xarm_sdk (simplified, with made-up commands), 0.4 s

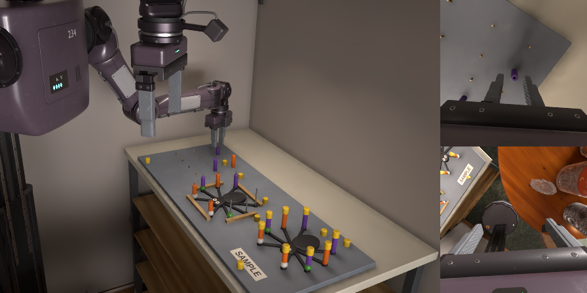R 454 -233 498, 0 0 -100, 0 -100 0, 110. L 339 663 67, 0 0 -100, 42 91 0, 34. Base. Camera 694 -865 745, -20 89 -40, 97 24 4
right.set_servo_cartesian([454.0, -232.9, 497.6, 179.9, 0.1, 0.0])
right.set_gripper_position(850)
left.set_servo_cartesian([338.8, 663.2, 67.5, 180.0, -0.2, 155.4])
left.set_gripper_position(265)
base.move(0.0, 0.0, 0.0)

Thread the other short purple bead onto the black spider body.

right.set_servo_cartesian([454.1, -232.8, 497.6, 180.0, 0.2, 0.0])
left.set_servo_cartesian([340.3, 664.0, 43.4, 179.9, -0.3, 155.4])
